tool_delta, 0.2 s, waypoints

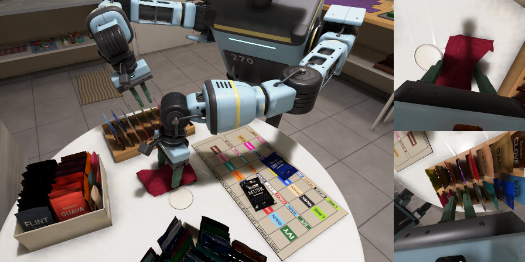R -169 444 652, 28 96 5, -88 27 -40, 19. L -82 542 433, -15 98 -9, -54 0 84, 75. Base. Camera 570, 0 66 75, 100 0 0

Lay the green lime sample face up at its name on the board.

R479522494499491490500 L503499471499499501502 B500500500
